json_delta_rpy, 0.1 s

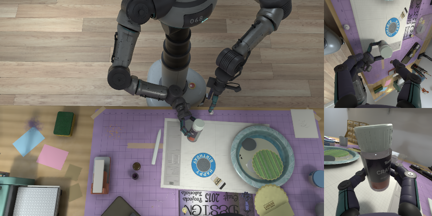R 431 -162 81, 100 -1 7, -3 -95 32, 31, tips 0 -21 95, 8 21 97, -8 21 96. L 388 -89 193, 29 -35 -89, 70 -56 45, 50, tips 0 31 96, 8 -30 97, -8 -30 97. Camera 580 -367 979, -30 15 -94, 45 90 0

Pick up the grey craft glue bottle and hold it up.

{"right": {"position": {"x": -2.7, "y": 7.1, "z": -1.0}, "rotation": {"roll": -0.8, "pitch": -0.1, "yaw": 0.9}, "grip": 0.20}, "left": {"position": {"x": 1.4, "y": -2.2, "z": -6.1}, "rotation": {"roll": 0.7, "pitch": -0.6, "yaw": -2.0}}}
